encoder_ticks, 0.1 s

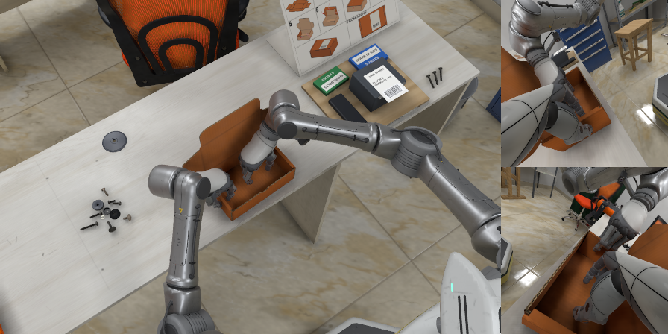R joints 66 24 -49 75 89 -78 -41, 677 20 20, -5 -5 -100, -11 99 -4, 31, tips 13 18 134, 16 83 135, 7 47 80, -11 44 71. L joints 46 33 -20 94 81 -96 -34, 647 160 48, -8 -1 -100, -11 99 0, 0, tips 18 -44 133, 16 -74 134, 7 -48 73, -11 -45 65. Torso joints 574. Base. Camera 120 372 1302, 41 -24 -88, -52 -86 -1
2797,2319,1489,2905,3058,1164,1587,31,13,18,134,16,83,135,7,47,80,-11,44,71,2572,2423,1821,3121,2968,957,1658,0,18,-44,133,16,-74,134,7,-48,73,-11,-45,65,574,0,0,2048

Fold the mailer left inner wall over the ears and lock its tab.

2797,2314,1480,2899,3051,1165,1589,35,13,18,134,15,93,135,7,47,80,-11,44,71,2574,2421,1820,3119,2968,959,1658,0,19,-68,123,19,-57,130,7,-48,72,-11,-45,64,574,0,0,2048
